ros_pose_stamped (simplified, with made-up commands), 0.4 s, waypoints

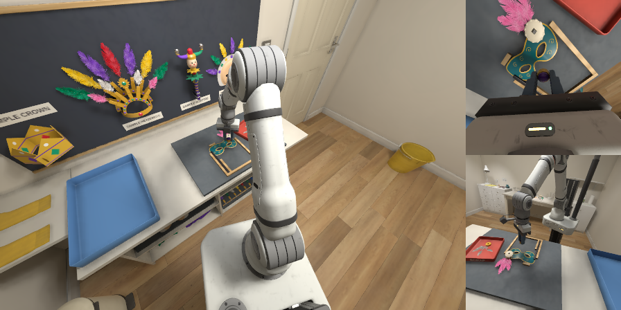R 600 8 110, 0 0 -100, -35 -94 0, 25. Camera -2 132 708, 62 -15 -77, -24 -97 0
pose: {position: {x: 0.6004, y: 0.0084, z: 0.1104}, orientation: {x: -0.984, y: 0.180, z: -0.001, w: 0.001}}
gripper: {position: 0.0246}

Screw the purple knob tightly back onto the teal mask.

pose: {position: {x: 0.6656, y: -0.0052, z: 0.1101}, orientation: {x: -0.986, y: 0.164, z: 0.000, w: 0.000}}
gripper: {position: 0.0143}
